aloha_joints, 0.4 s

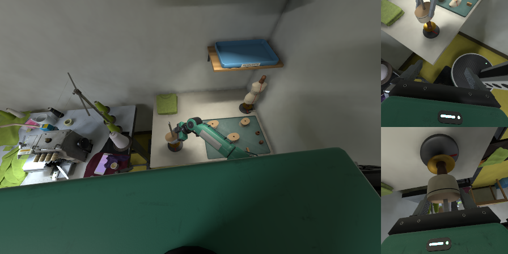R joints 17 9 -42 80 54 -61 -60, 500 55 134, 3 69 -73, -100 4 0, 72. L joints -49 21 11 127 61 -56 101, 248 254 206, 39 -54 -74, -89 -42 -16, 110. Torso joints 900. Base. Camera 118 -23 915, 49 -5 -87, -12 -99 -1
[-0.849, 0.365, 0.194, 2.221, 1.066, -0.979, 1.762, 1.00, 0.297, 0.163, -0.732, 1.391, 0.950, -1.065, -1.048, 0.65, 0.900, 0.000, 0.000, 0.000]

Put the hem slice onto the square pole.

[-0.848, 0.365, 0.194, 2.221, 1.067, -0.979, 1.762, 1.00, 0.296, 0.160, -0.734, 1.375, 0.952, -1.055, -1.059, 0.56, 0.900, 0.000, 0.000, 0.000]
